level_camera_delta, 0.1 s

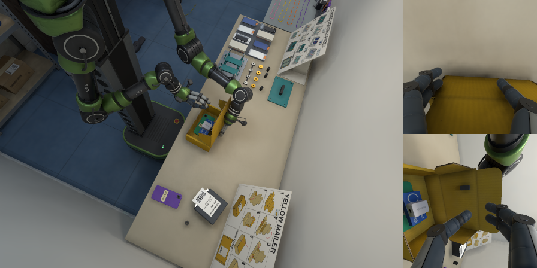R 73 820 455, 87 28 -40, 25 -96 -12, 24, tips 0 -5 145, 12 36 147, -12 36 146. L 214 977 425, 0 100 0, -51 0 -86, 100, tips 0 59 146, 12 -58 147, -12 -58 147. Base. Camera 1887, 7 93 36, 100 -8 0

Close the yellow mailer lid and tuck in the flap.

R500500500500500500495t500500500i500495500m500495500 L490502489500500500501t500500500i500500500m500500500
